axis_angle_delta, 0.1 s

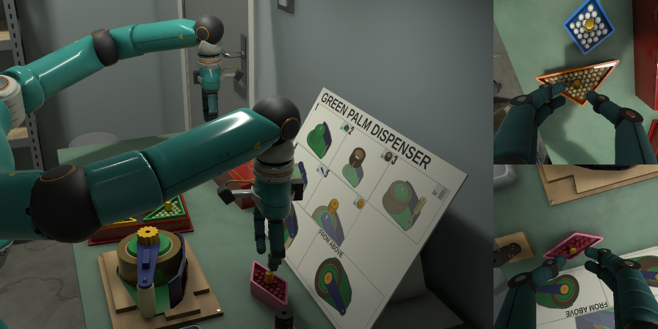R 640 -249 84, -1 8 -100, -6 100 8, 26, tips 0 -23 145, 12 21 146, -12 21 146. L 570 375 85, 0 8 -100, 5 -100 -8, 30, tips 0 24 146, 12 -23 147, -12 -23 147. Base. Camera 535 -1021 603, 8 90 -42, 100 -9 -1

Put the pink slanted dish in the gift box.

right position: -0.2 -0.3 -1.2; rotation: -0.38 -0.92 -0.05 0.3; gripper: 1.9; thumb: 0.0 0.3 0.1; index: 0.0 -0.4 0.1; middle: 0.0 -0.4 0.1
left position: 0.0 0.0 0.0; rotation: -0.77 -0.58 -0.27 0.1; gripper: 3.0; thumb: 0.0 0.0 0.0; index: 0.0 0.0 0.0; middle: 0.0 0.0 0.0
base: 0.0 0.0 0.0
